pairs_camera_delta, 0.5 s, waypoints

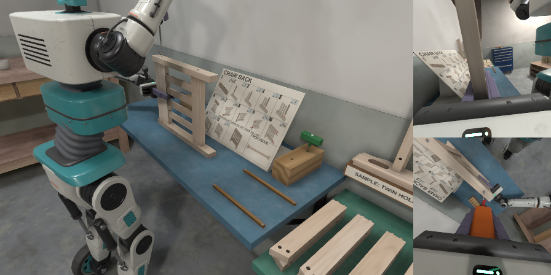R -188 -485 1044, 7 74 67, -95 -16 27, 42. L -163 -182 1148, 61 38 -69, -79 29 -54, 20. Base. Camera 563, 1 -87 -49

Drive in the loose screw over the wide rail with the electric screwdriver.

R: position x=-4 y=+17 z=-3 rotation rx=-0.2 ry=+0.0 rz=+0.0 grip=-10 | L: position x=+0 y=+0 z=+0 rotation rx=+0.0 ry=-0.3 rz=+0.0 grip=-20 | base forward=+0 left=+0 turn_left=+0.0
